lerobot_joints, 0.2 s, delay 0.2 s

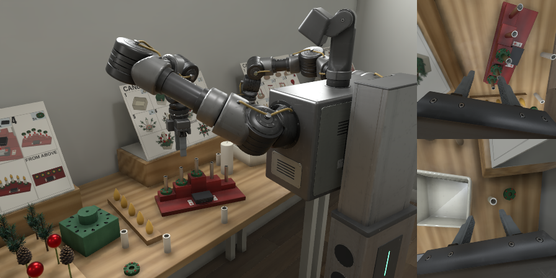R joints 103 12 -110 66 -69 20 38, 654 -122 890, 8 16 -98, 94 33 13, 56. L joints 127 43 -121 125 -72 20 -114, 440 300 952, 0 0 -100, -98 20 0, 52. Torso joints 640. Base. Camera -599 803 1432, 80 -48 -36, -52 -86 -2
{"right_j1.pos": 102.9, "right_j2.pos": 12.1, "right_j3.pos": -109.8, "right_j4.pos": 66.3, "right_j5.pos": -68.6, "right_j6.pos": 19.5, "right_j7.pos": 37.6, "right_grip.pos": 51, "left_j1.pos": 127.3, "left_j2.pos": 42.9, "left_j3.pos": -120.6, "left_j4.pos": 124.7, "left_j5.pos": -72.0, "left_j6.pos": 19.8, "left_j7.pos": -114.1, "left_grip.pos": 48, "t1.pos": 640.1, "forward.pos": 0.0, "left.pos": 0.0, "turn_left.pos": 0.0}

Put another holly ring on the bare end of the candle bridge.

{"right_j1.pos": 97.0, "right_j2.pos": 2.9, "right_j3.pos": -106.5, "right_j4.pos": 41.7, "right_j5.pos": -68.3, "right_j6.pos": 21.9, "right_j7.pos": 55.5, "right_grip.pos": 51, "left_j1.pos": 127.1, "left_j2.pos": 42.7, "left_j3.pos": -120.6, "left_j4.pos": 124.3, "left_j5.pos": -72.0, "left_j6.pos": 19.8, "left_j7.pos": -114.3, "left_grip.pos": 48, "t1.pos": 640.1, "forward.pos": 0.2, "left.pos": 0.0, "turn_left.pos": 0.0}
